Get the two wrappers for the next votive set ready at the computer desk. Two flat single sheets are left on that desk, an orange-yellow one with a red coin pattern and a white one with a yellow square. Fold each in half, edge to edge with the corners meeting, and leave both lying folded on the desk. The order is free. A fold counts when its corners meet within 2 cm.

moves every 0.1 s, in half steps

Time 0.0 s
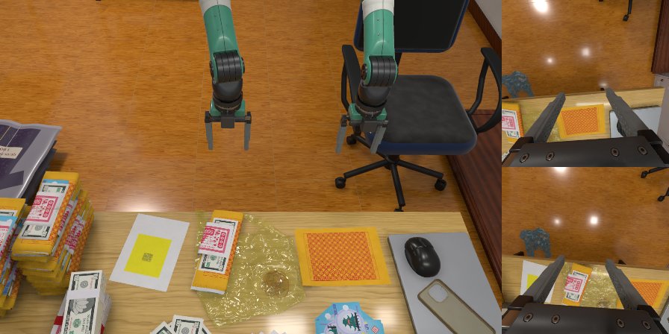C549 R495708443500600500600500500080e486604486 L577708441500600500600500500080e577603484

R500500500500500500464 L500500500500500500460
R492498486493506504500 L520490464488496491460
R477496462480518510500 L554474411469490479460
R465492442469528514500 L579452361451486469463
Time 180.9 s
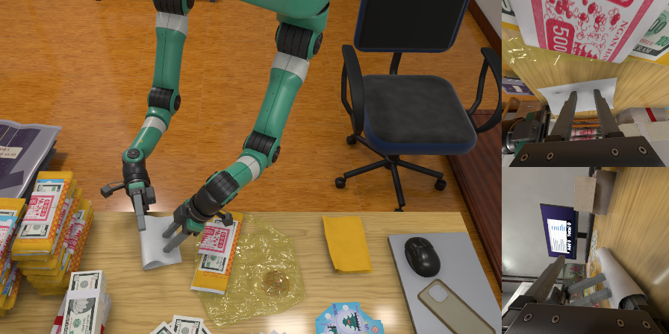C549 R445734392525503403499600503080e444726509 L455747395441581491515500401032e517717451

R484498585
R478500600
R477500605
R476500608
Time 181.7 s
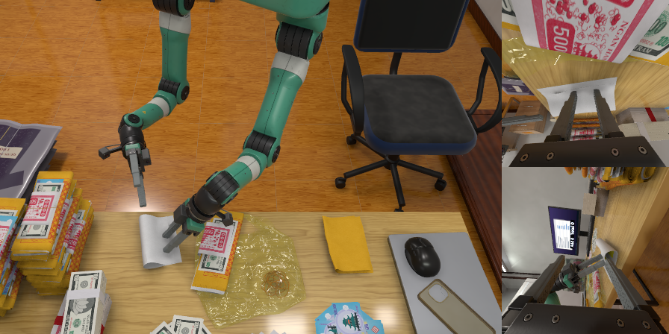C549 R439728419525503403499600503080e448736534 L455747395441581491515500401032e517717451

R532464425
R536492397
R538502388
R538506388
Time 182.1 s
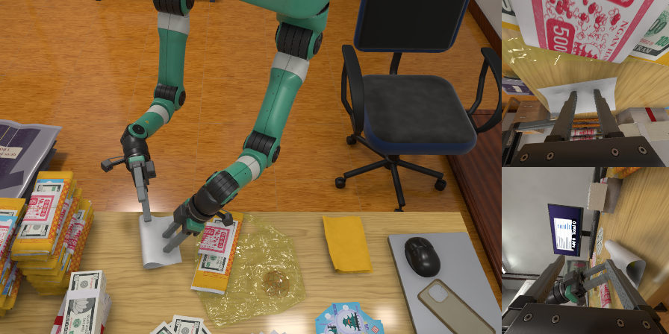C549 R445725403525503403499600503080e447732522 L455747395442581491516500401032e517717451

R539506390
R536512394
R532516406
R523528437
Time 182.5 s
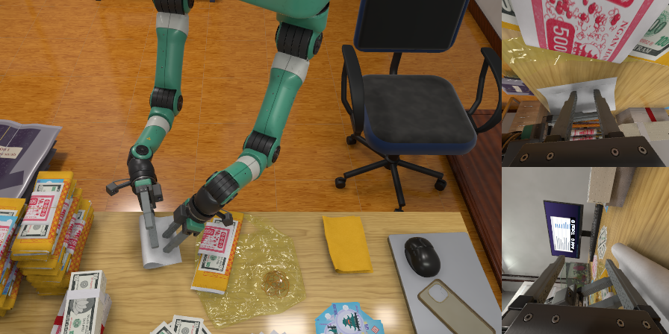C549 R452727385526502403499600502080e446724507 L455747395442581491516500401032e517717451

R509536469
R502540492
R497534499
R495524499
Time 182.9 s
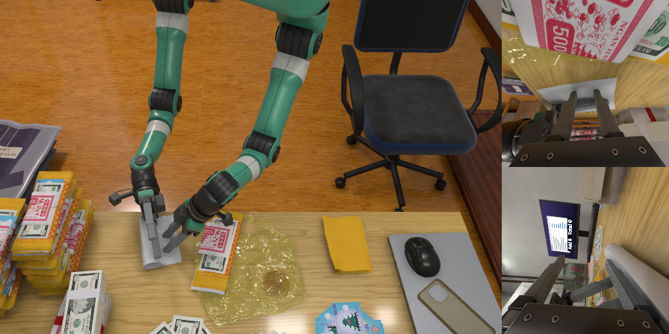C549 R452733383525503403499600503080e447721502 L455747395442581491516500401032e517717451

R490516499
R486510497
R484506496
R481504495500500500500
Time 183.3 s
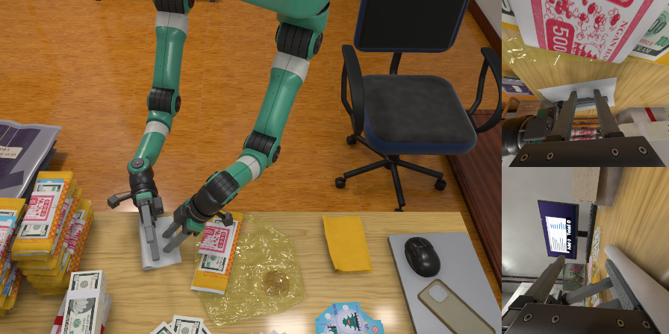C549 R451734382526503403500600503079e446720501 L455747395441580490516500401032e517717451

R479502496
R480502498
R480502498
hold
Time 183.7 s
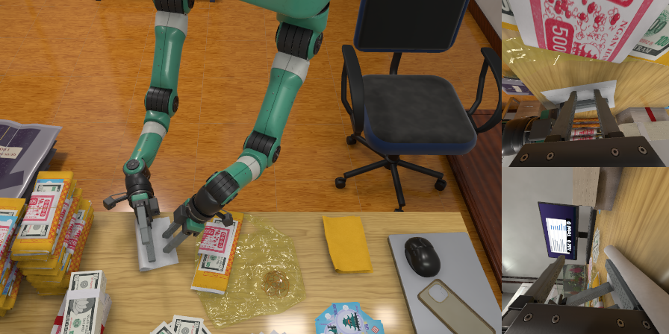C549 R448734381526502403500600503079e444719500 L455747395441580490515499401032e517717451

hold
hold
hold
R505496504
R510488505
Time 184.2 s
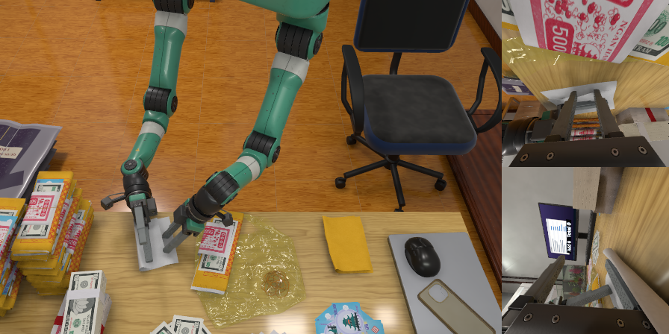C549 R447734381525503403500600503080e444719499 L455747395441581491516500401032e517717451

R513478506
R511470503
R503466501
R497466499
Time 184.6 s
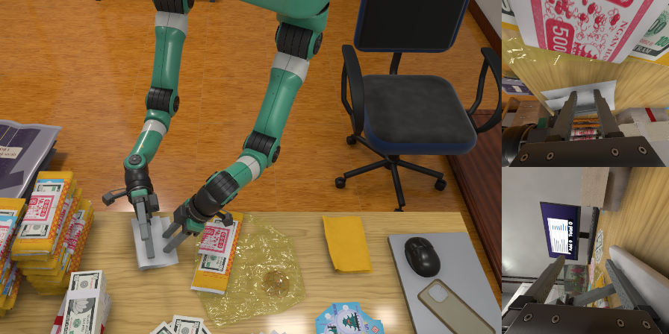C549 R449730382525503403499600503080e445720501 L455747395442581490516500401032e517717451

R496476500
hold
hold
hold
hold
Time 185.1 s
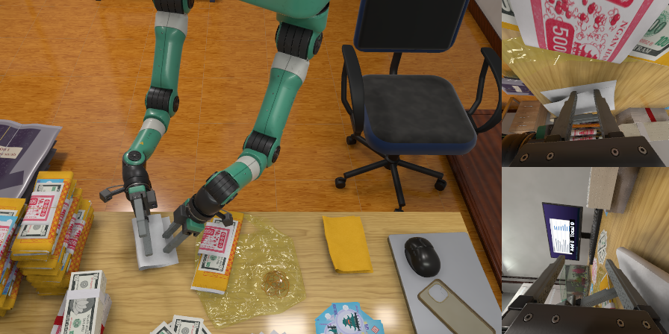C549 R448726382525503403499600503080e445720501 L455747395442581490516500401032e517717451

hold
hold
R502500503
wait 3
R497508499
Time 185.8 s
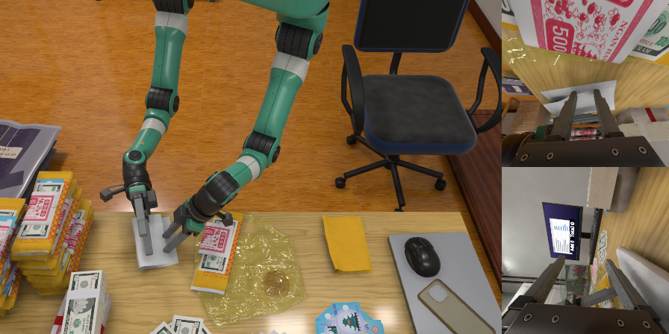C549 R448726382525503403499600503080e445720501 L455747395442581490516500401032e517717451

R495514499
R490520499
R490520499
R492520498
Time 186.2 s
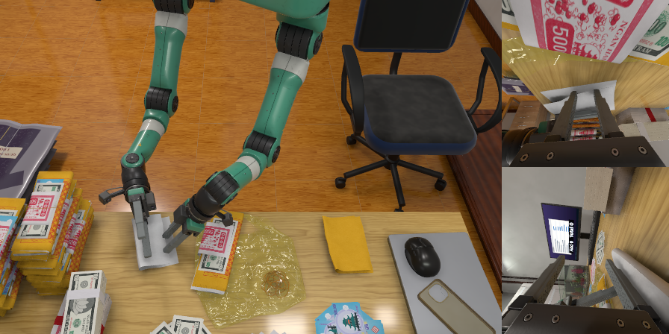C549 R447729381525503403499600503080e444720501 L455747395442581490516500401032e517717451

R495516499
R497516499
R498514501
R498514501
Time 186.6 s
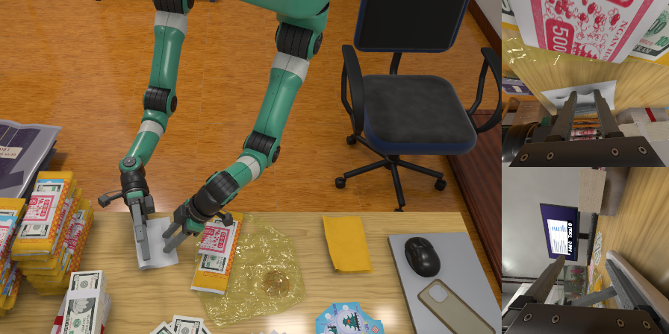C549 R446732381525503403499600502080e443719500 L455747395442581490516500401032e517717451

R497512499
R497510499
R497508499
hold
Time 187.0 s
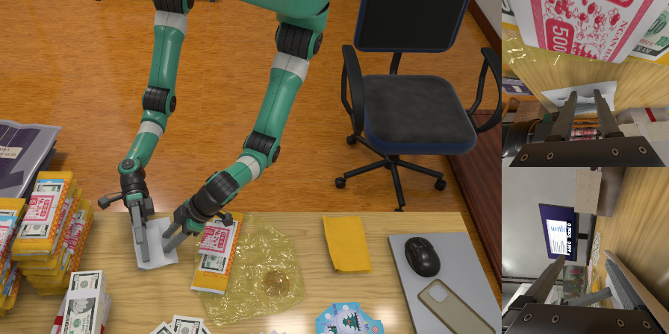C549 R445733381525503403499600503080e443718499 L455747395442581490516500401032e517717451

hold
hold
R505498501
R509494504
R512490504
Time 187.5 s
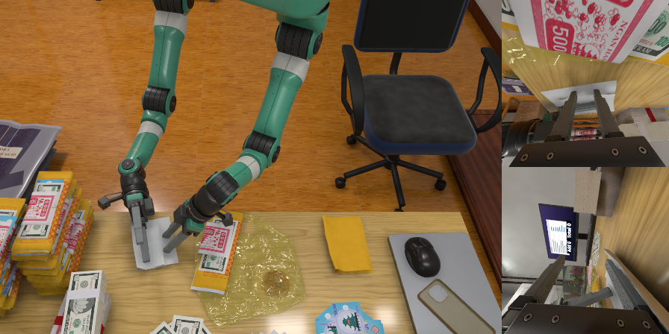C549 R446733381525503403499600503080e443718499 L455747395442581491516500401032e517717451

R515488505
R516484504
R518482506
R516478504
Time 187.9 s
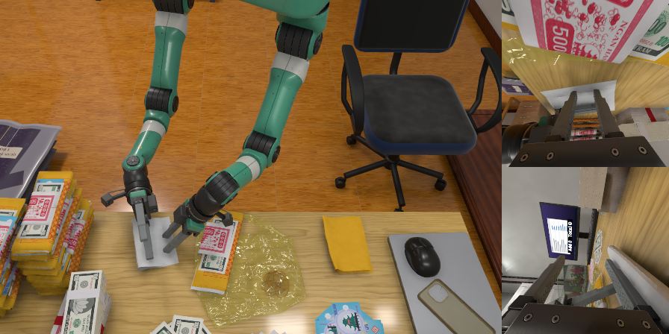C549 R448731382525503403499600503080e444720501 L455747395442581491516500401032e517717451

R515474505
R512468504
R509466504
R507474503
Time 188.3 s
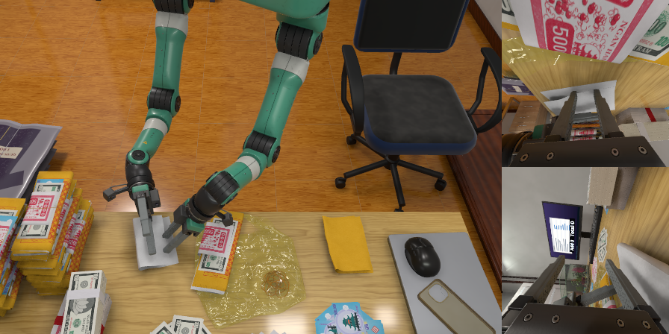C549 R450726382525503403499600503080e446721502 L455747395442581490516500401032e517717451

hold
hold
hold
L502502503
L502496503
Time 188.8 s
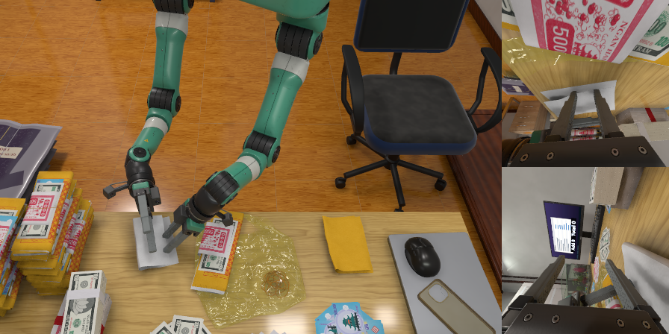C549 R451724382525503403499600503080e446721502 L455747395442581491516500401032e517717451

L504490502
L504482502
L507476500
L511472503
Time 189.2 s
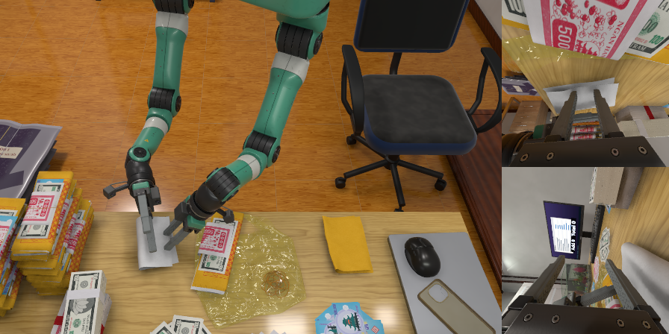C549 R451724382526503403499600503080e446721502 L456744395442581491516500401032e517717450

L514470503
L512470504
L508478502
hold
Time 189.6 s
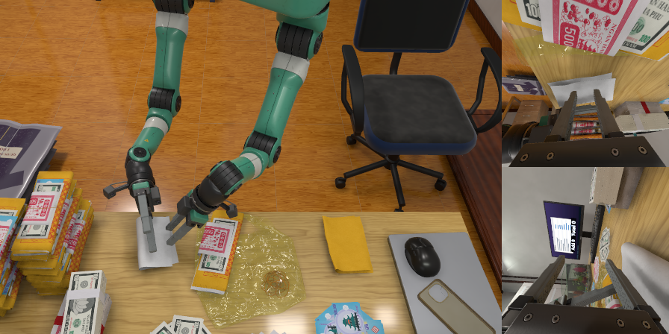C549 R451724382526503403499600503080e446721502 L458739396442581491516500401032e518716449

hold
hold
R488504491503500501500 L503512493500496500500
R474506481505500501500 L504522488500490500500
R462508472508500502500 L509532483500484500500
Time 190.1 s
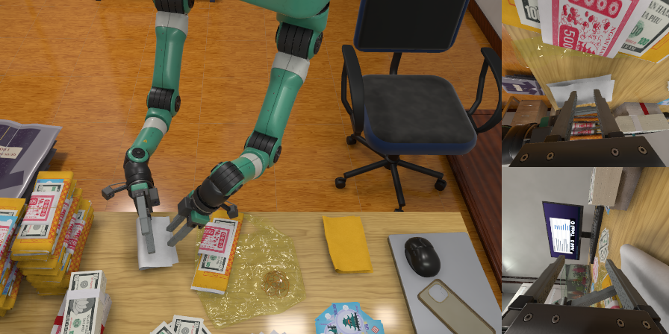C549 R449724381526504403499600504080e445720501 L459741395442581490518500402032e518716450

R459510471508500502500 L509532483500484500500
R464512475508500502500 L507528489500488500500
R470516478 L504522495
R476518484505500501500 L502518499
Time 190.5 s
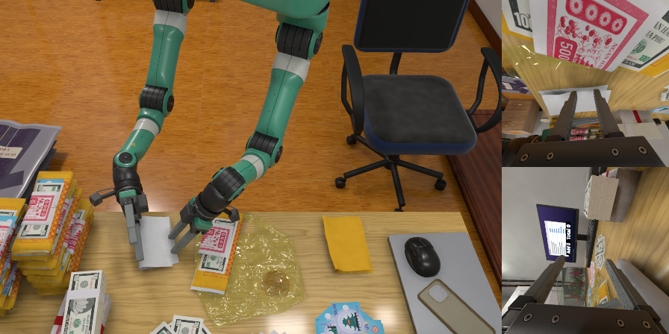C549 R443726377526508404498600508080e441714495 L460746393443581485525500403032e519718451

R483520487 L500516500
R491522494
R498522497503502501500 L501506502
R503518501
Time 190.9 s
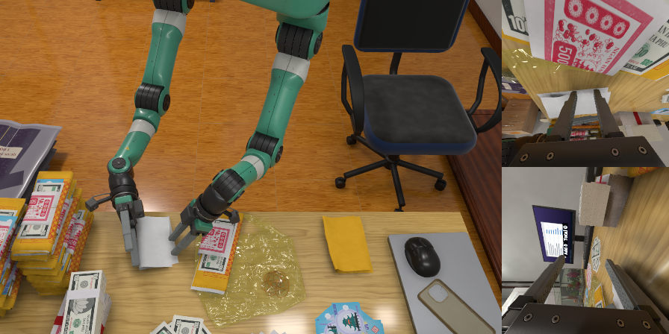C549 R441730375526510404498599510080e440711492 L460747393443581485525500403032e519719452

R507512500
R508510502500500500500
R508506502
R509508504
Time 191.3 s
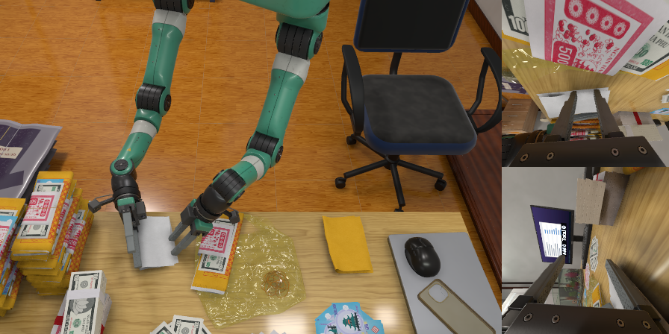C549 R442732375525510404497599510080e440711492 L460747393443581485525500403032e520719452

R509508504
R509508504
R508508502
R508508502
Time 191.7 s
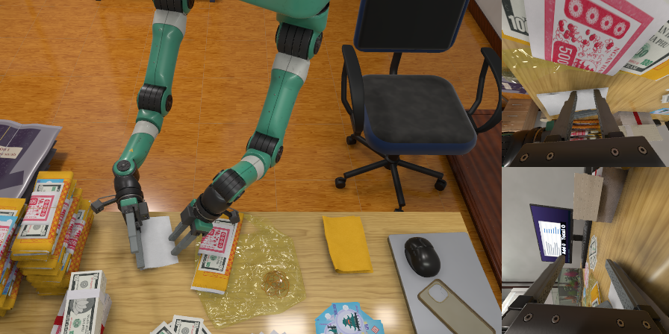C549 R443733376525510404497599510080e441712493 L460747393443581485525500403032e520719452

R507508503
R505506501
hold
hold
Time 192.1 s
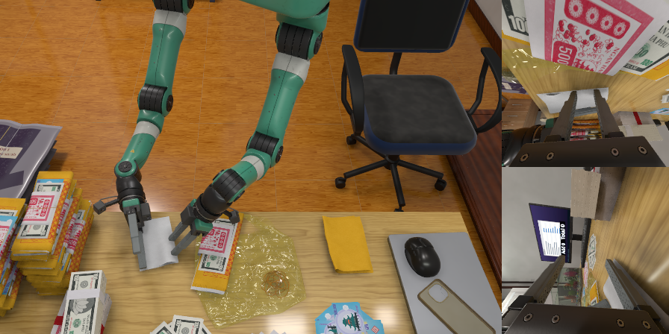C549 R444734376525510404497599510080e442712493 L460747393443581485525500403032e520719452

hold
R500504500
R498510501
R498512501
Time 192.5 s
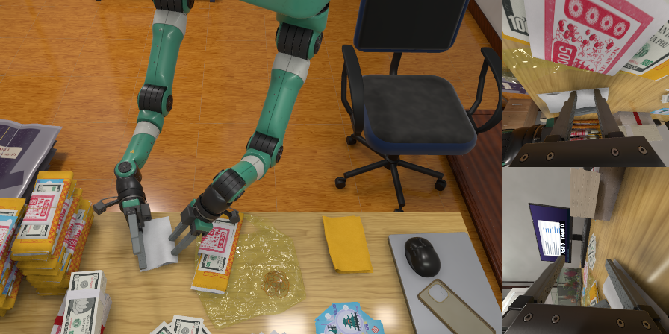C549 R444735376525510404497599510080e441712493 L460747393443581485525500403032e520719452

R498514501
hold
hold
R501500502
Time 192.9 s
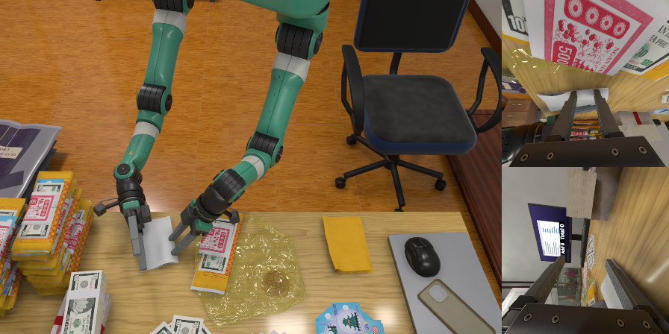C549 R444736376525510404498599510079e441711492 L460747393443581485525500403032e520719452

R501492502
R501486502
R501478502
R501470506
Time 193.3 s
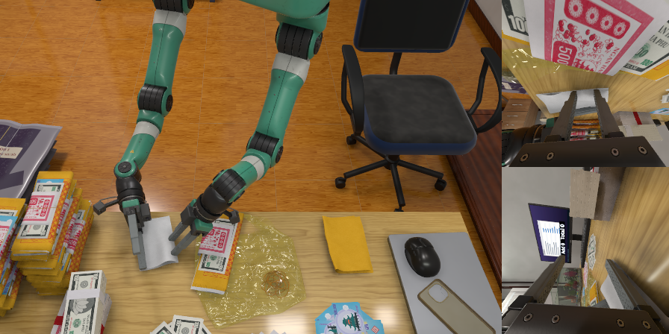C549 R444734376525511404497599510080e441712493 L460747393443581485525500403032e520719452

R500464512497500499500
R499458514 L501502502
R499458514497500499500 L501496502
R501468509 L502490503
